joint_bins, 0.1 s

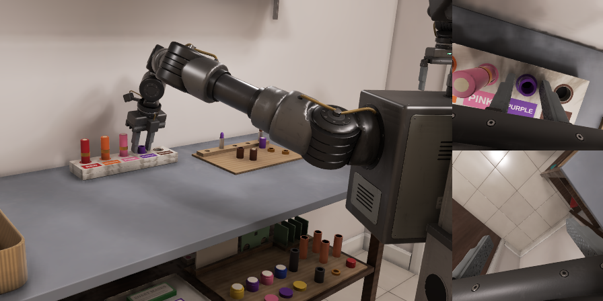R joints 141 16 -141 68 -84 55 122, 572 -311 263, 0 0 -100, 0 100 0, 110. L joints 115 49 -129 55 -68 14 -50, 626 623 49, 25 16 -95, 54 -84 0, 38. Torso joints 549. Base. Camera -761 623 460, 94 -18 -29, -17 -98 5

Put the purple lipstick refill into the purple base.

128 128 128 128 128 128 128 255 129 127 128 127 127 129 127 87 128 128 128 128
